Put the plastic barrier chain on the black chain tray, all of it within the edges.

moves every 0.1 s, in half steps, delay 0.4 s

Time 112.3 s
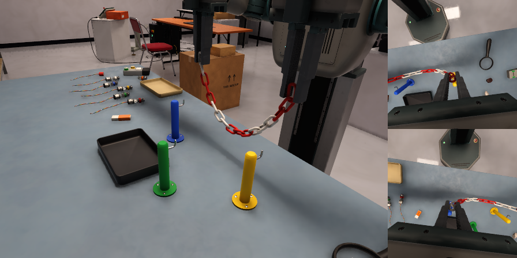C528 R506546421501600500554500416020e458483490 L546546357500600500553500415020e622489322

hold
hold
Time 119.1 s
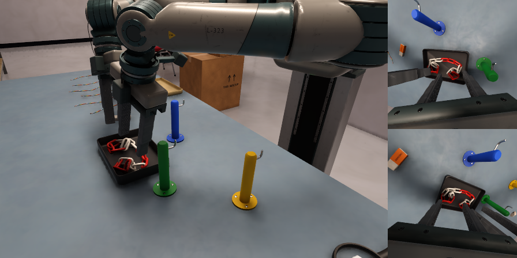C528 R450575396509594467570471435070e452512504 L467575370480596520566528431070e566510349

R493466527 L513466492
R496482512
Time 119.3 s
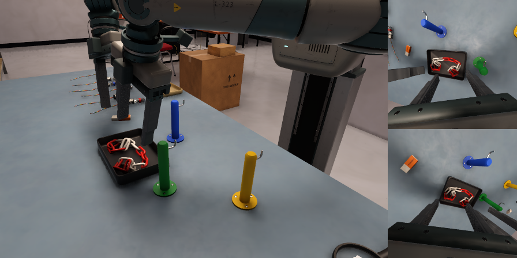C528 R448566401508594467570471435090e452509510 L469566368480596520566528431090e568505347

hold
R502498501
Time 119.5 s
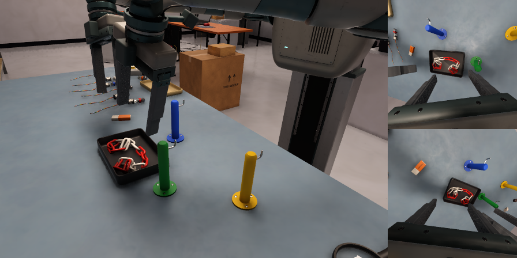C528 R446560406508594466570471435100e452507512 L471560367480596520566528431100e570503346

L504498501
hold
